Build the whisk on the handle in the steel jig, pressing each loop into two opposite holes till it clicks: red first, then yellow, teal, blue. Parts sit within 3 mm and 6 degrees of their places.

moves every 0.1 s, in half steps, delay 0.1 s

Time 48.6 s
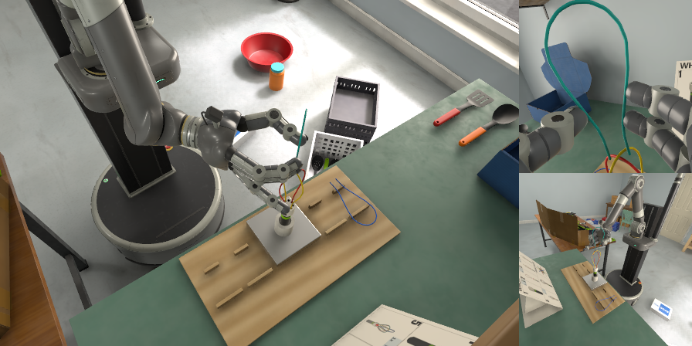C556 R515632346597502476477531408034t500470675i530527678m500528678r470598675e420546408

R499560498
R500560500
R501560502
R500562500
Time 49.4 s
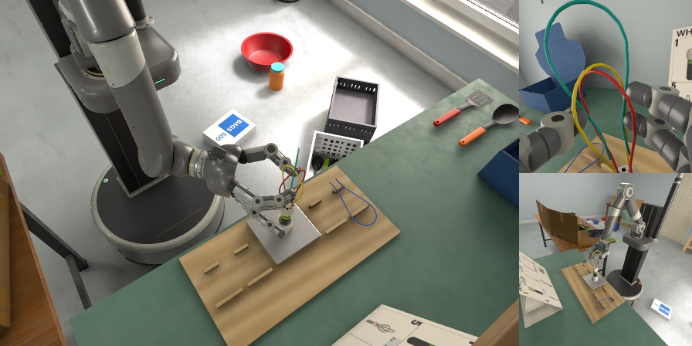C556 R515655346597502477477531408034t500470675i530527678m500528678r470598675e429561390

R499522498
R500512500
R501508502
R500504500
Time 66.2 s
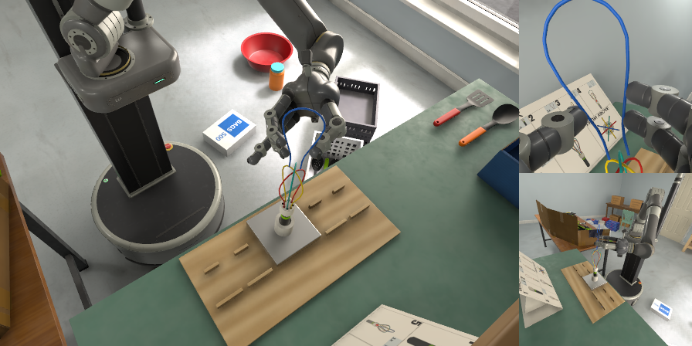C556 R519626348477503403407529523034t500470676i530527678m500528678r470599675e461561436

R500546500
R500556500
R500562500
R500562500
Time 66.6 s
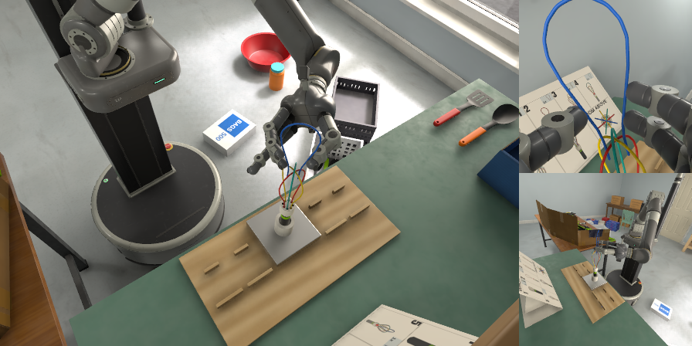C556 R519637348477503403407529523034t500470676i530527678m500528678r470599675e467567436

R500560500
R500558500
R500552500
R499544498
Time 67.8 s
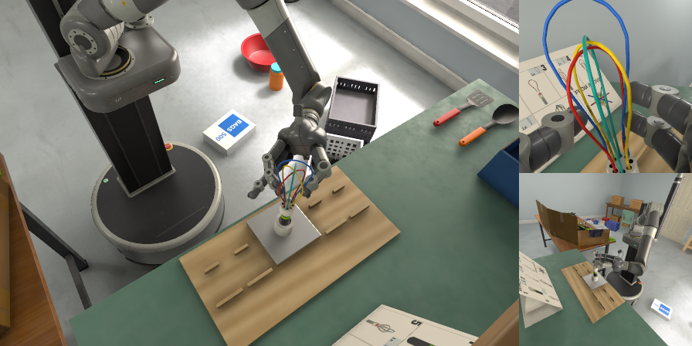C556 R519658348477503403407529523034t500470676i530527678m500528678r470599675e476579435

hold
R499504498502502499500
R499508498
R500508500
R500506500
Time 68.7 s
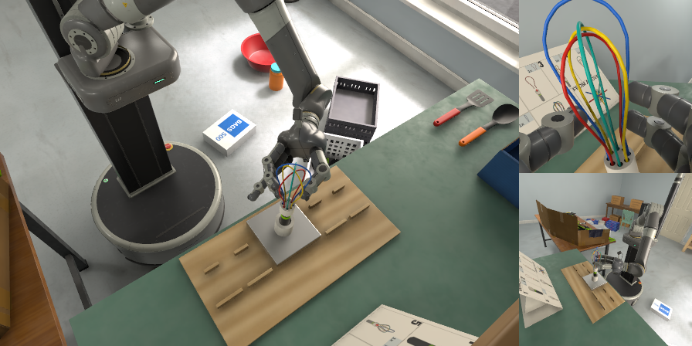C556 R519662347477504403407530524034t500470676i530527678m500528678r470599675e477581435

R500510500
R499510498
R500508500
R500504500
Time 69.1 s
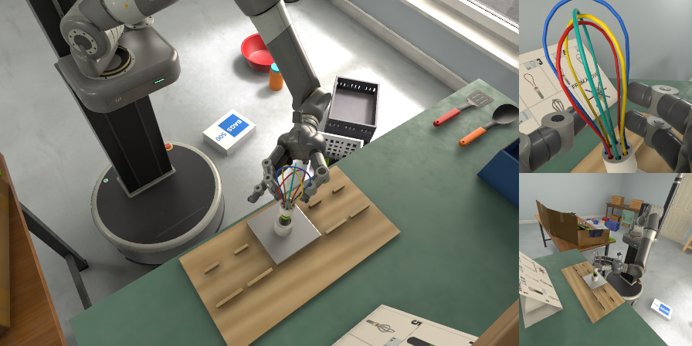C556 R519664347477504403407530524034t500470676i530527678m500528678r470599675e478582435

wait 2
Rt500504499i500497500m500496499
Rt500501500i500499500m500499500
Rt500498500i500501500m500502500
Rt500497500i500503500m500503500
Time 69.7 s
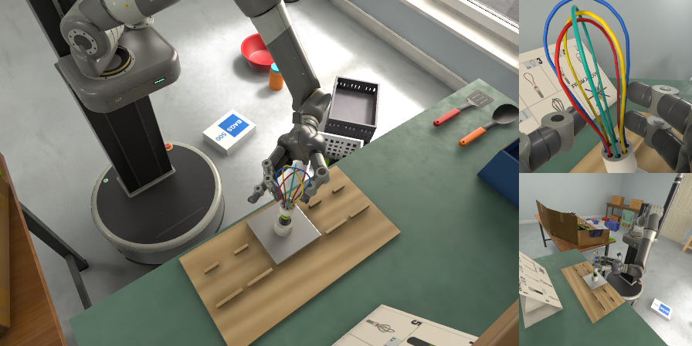C556 R519664347477504403407530524037t500469676i530528678m500529678r470599675e478583435

Rt500496500i500504500m500504500
Rt500493500i500507500m500507500r500507496
Rt500495500r500514491
Rr500515490
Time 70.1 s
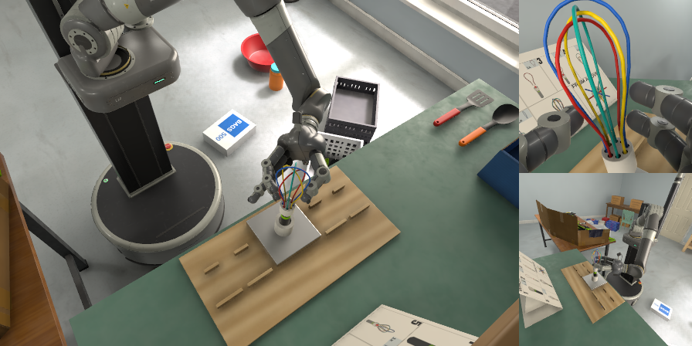C556 R519664347477504403407530524046t500464676i530534678m500534678r470602673e478582435

Rr500515490
Rr500513490
R500500503r500510492
R501500510
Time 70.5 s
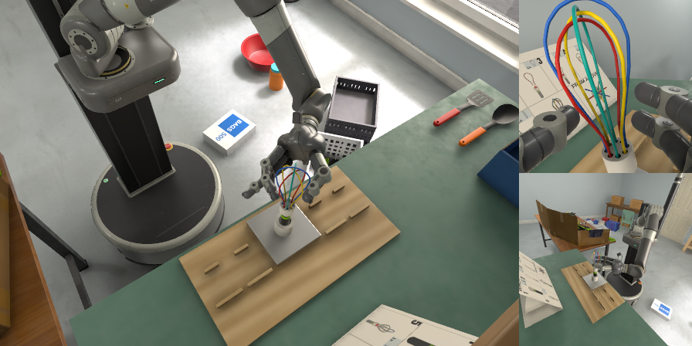C556 R519664348477504403407530524051t500462676i530536678m500536678r470622660e478582435

R504494520
R507486530
R508472540
R508454543
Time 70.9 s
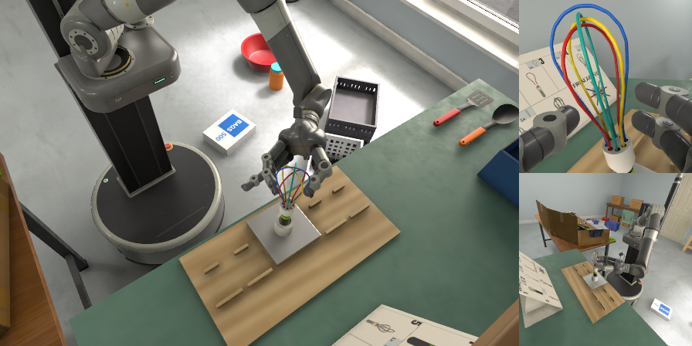C556 R520662353477504403407530523051t500462676i530536678m500536678r470624658e477580439

R502436537500502500500
R495420525e465450511
R485414510e454444502
R475416492e451444497
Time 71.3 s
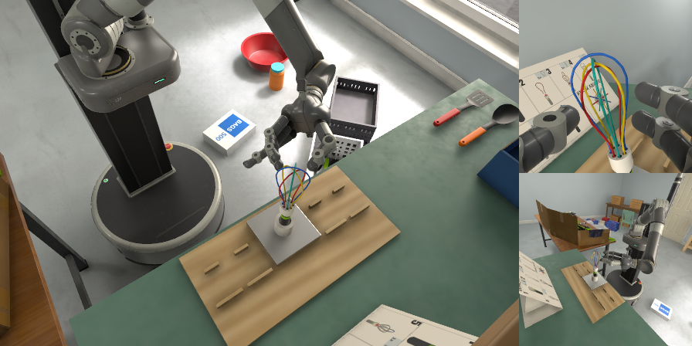C556 R520646360477504403407530524051t500462676i530536678m500536678r470624658e469569442

R467428476e453450490
R460448458
R459474451
R467496454
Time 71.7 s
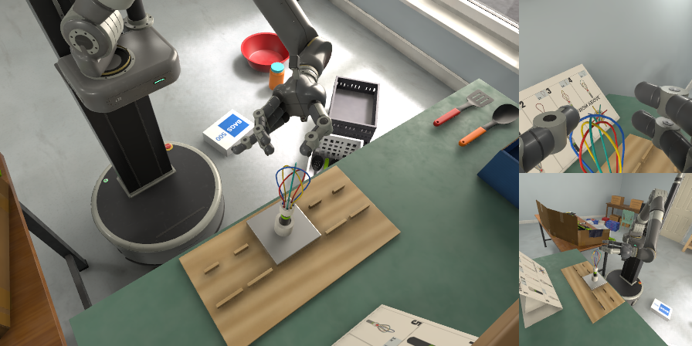C556 R512633353476504403408530524051t500462676i530536678m500536678r470624658e460560439

R477512467
R489518481
R495518491
R497516497
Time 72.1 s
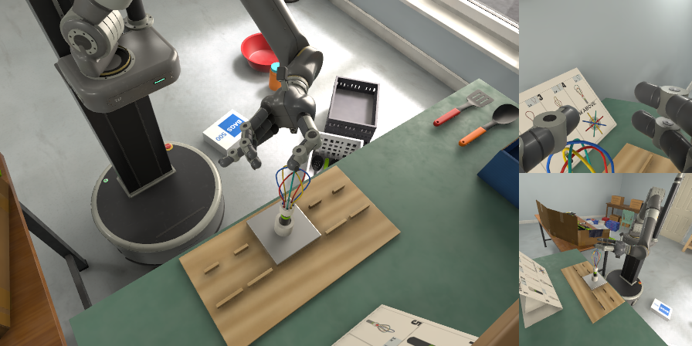C556 R508635347476504403408530524051t500462676i530536678m500536678r470624658e461561436

R497514500
R500514500
R500514500
R500518500
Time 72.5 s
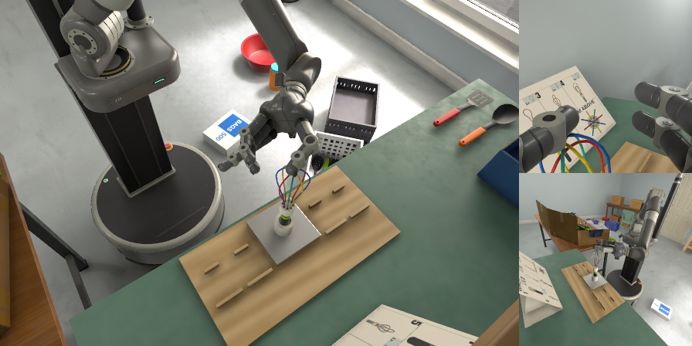C556 R508638347476503403408531524053t500460676i530536678m500536678r470624658e462562436

R501522502
R501524502
Rt500505499
R498520501t500507499
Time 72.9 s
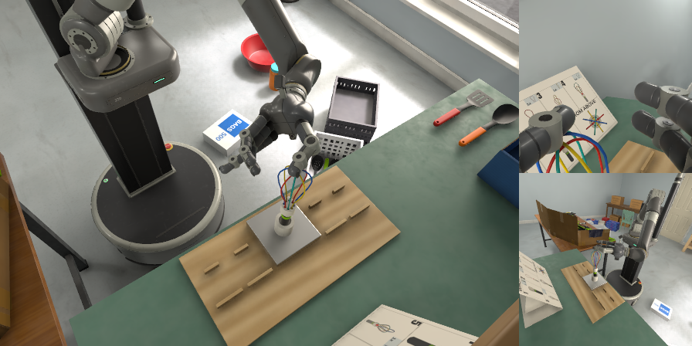C556 R508638347476503403408533524056t500457677i530536678m500536678r470624658e463562436

Rt500508499
Rt500509499
Rt500510499
R500516500t500500499i500510500m500510500
R500508500t500489499i500519500m500518500
R501490504t500477499i500525500m500525500
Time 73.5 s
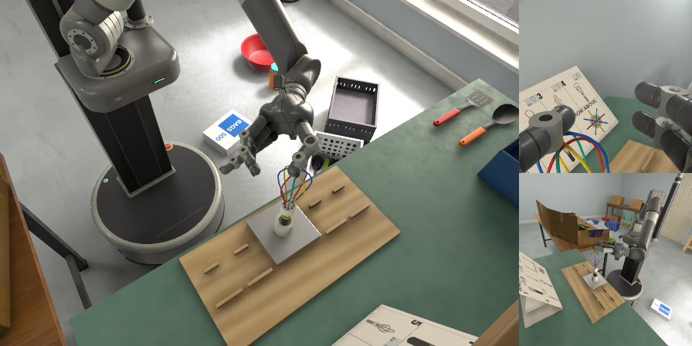C556 R508638347476504403409533524062t500456676i530541679m500541679r470624658e462562437

R502466512t500467498i500527500m500527500
R506448529t500463497i500526499m500526499
R511444551t500469499i500522500m500522500
R518452571t500483501i500517500m500517500e481480527
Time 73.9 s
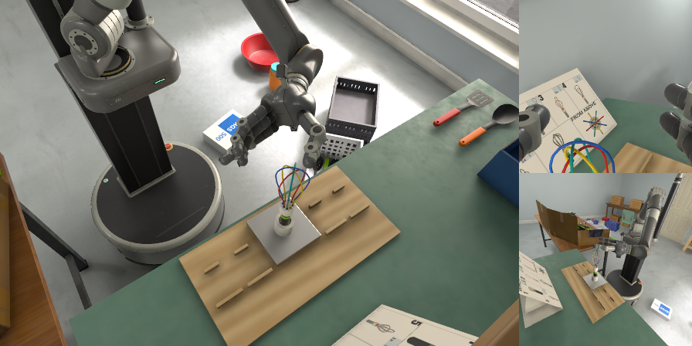C556 R508630351476504403408530524128t500421675i530573679m500573679r470624658e457557440

R521466584t500493502i500511500m500511500e490490532
R521480584i500508499m500508499e501500536
R520490577t500498500
R515496565
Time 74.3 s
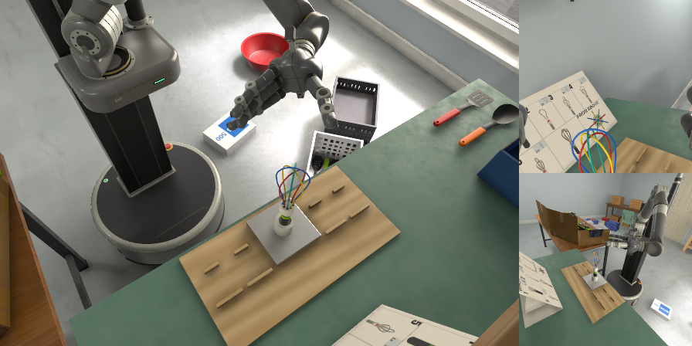C556 R514624371477505403407530524152t500409677i530589678m500590678r470624658e456556447

R512500552t500498499
R510500536
R506500523
R502500512
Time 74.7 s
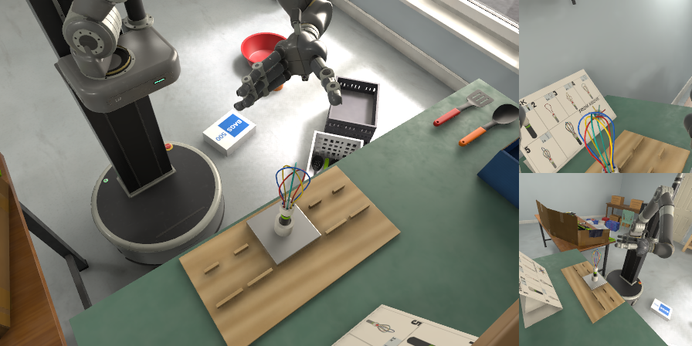C556 R516623380476504403408530524152t500408676i530590678m500590678r470624658e457557452

R501500504
hold
hold
hold
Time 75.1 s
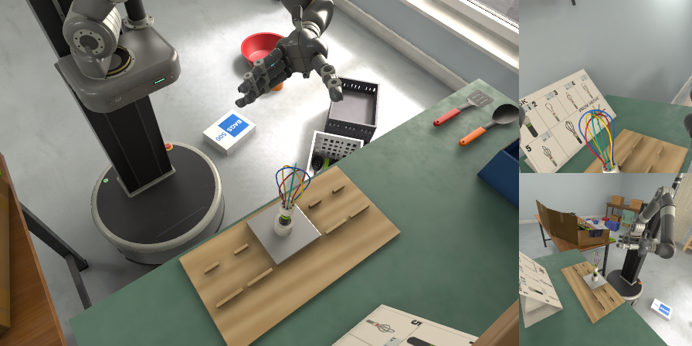C556 R516623381476504403408530524152t500408676i530590678m500590678r470624658e457557452

hold
hold
hold
hold
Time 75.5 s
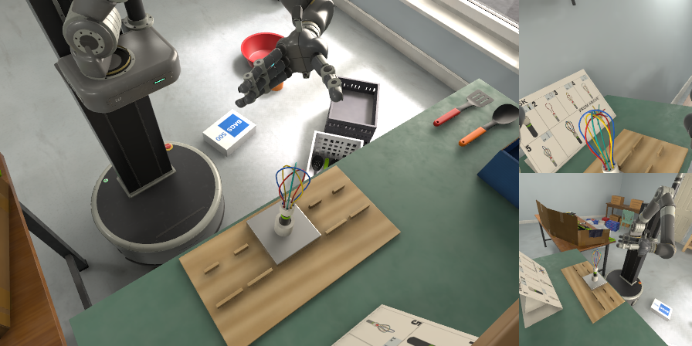C556 R516623381476504403408530524152t500408676i530590678m500590678r470624658e457557452

hold
hold
hold
hold
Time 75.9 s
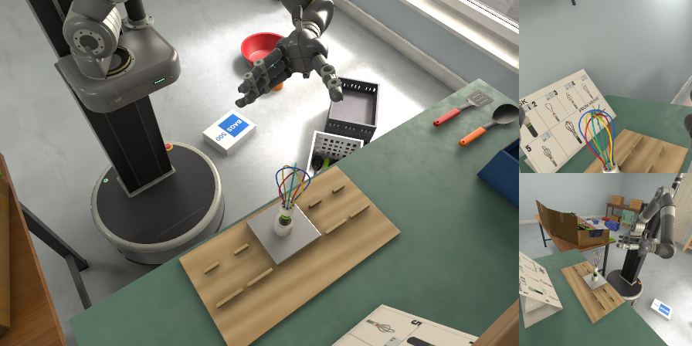C556 R516623381476504403408530524152t500408676i530590678m500590678r470624658e457557452

done
